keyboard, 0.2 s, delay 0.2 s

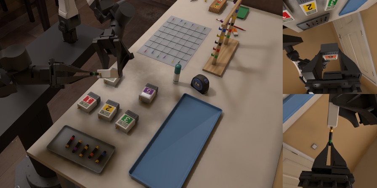R -135 567 607, 100 -9 -2, -5 -73 69, 8. L -71 630 686, -15 30 -94, 93 -29 -24, 49. Camera 811, 3 73 68, 100 -4 0

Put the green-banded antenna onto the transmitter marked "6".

R> f1 w1 i1 e1 j1 x4 L> f2 w1 x5
